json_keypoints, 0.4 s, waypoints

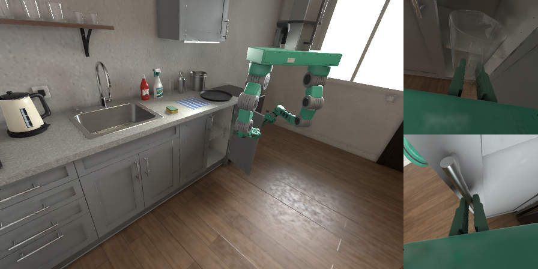R 295 -110 739, -16 81 -57, 98 19 0, 12. L 336 152 671, 84 39 -37, 42 -91 0, 22. Base. Camera -1072 962 1506, 83 -29 -49, -29 -95 7
{"right": {"points": [314.2, -207.0, 807.5, 279.9, -113.1, 739.3, 311.0, -107.1, 739.3]}, "left": {"points": [235.0, 105.0, 715.3, 344.9, 133.0, 670.8, 327.4, 170.8, 670.8]}, "base": [0.0, 0.0, 0.000]}

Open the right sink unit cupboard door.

{"right": {"points": [320.5, -204.2, 807.5, 293.1, -109.4, 738.5, 312.8, -105.9, 738.5]}, "left": {"points": [239.2, 107.7, 715.9, 344.8, 145.6, 672.2, 336.4, 163.7, 672.2]}, "base": [-0.2, -0.1, 0.000]}
